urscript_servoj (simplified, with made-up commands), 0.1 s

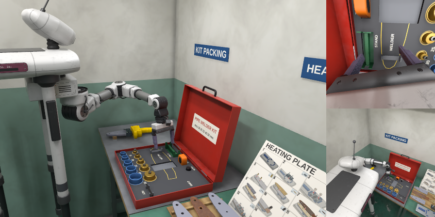R joints -37 95 90 119 85 78 3, 640 -202 85, 3 -17 -98, -100 -9 -2, 99. Torso joints 583. Base. Camera -6 -1250 676, 49 82 -30, 86 -51 1
servoj([-0.6473, 1.6661, 1.5653, 2.0781, 1.4922, 1.3540, 0.0533])
rq_move(26)
set_torso([0.583])
set_base([0.000, 0.000, 0.0000])

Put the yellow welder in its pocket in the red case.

servoj([-0.7794, 1.6900, 1.5662, 2.1598, 1.4960, 1.3600, -0.0720])
set_base([0.000, 0.000, 0.0001])
